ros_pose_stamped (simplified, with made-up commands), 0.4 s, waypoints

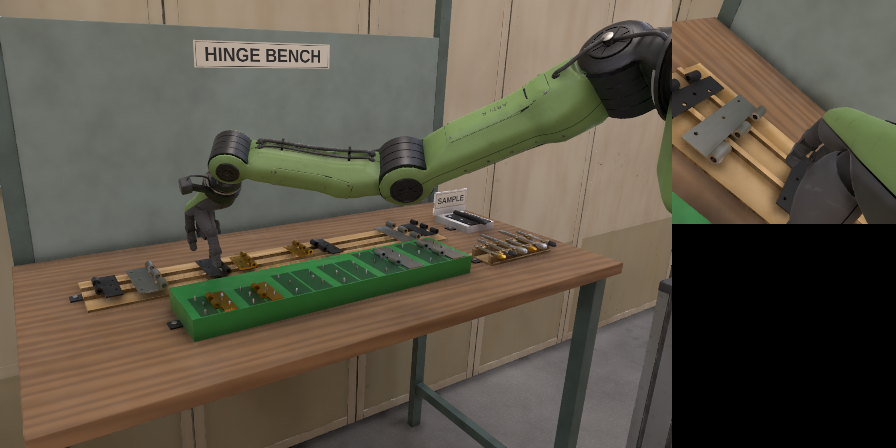R 524 -649 84, -2 -2 -100, 13 -99 1, 58, tips 15 -3 124, 15 96 126, 6 43 74, -10 41 66. Base. Camera 794 283 431, -49 -82 -29, -86 51 2
pose: {position: {x: 0.5239, y: -0.6492, z: 0.0843}, orientation: {x: 0.998, y: 0.063, z: -0.012, w: 0.007}}
gripper: {position: 0.0582}
thumb: {thumb_x: 0.0147, thumb_y: -0.0034, thumb_z: 0.1243}
index: {index_x: 0.0152, index_y: 0.0962, index_z: 0.1256}
middle: {middle_x: 0.0061, middle_y: 0.0433, middle_z: 0.0738}
ring: {ring_x: -0.0099, ring_y: 0.0405, ring_z: 0.0660}
base: {forward: 0.0000, left: 0.0000, turn_left: 0.000}

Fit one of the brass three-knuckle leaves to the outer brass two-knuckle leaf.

pose: {position: {x: 0.5220, y: -0.6520, z: 0.0843}, orientation: {x: 0.998, y: 0.062, z: -0.012, w: 0.007}}
gripper: {position: 0.0585}
thumb: {thumb_x: 0.0149, thumb_y: -0.0037, thumb_z: 0.1242}
index: {index_x: 0.0152, index_y: 0.0964, index_z: 0.1256}
middle: {middle_x: 0.0062, middle_y: 0.0432, middle_z: 0.0734}
ring: {ring_x: -0.0099, ring_y: 0.0406, ring_z: 0.0654}
base: {forward: 0.0103, left: -0.0007, turn_left: -0.151}
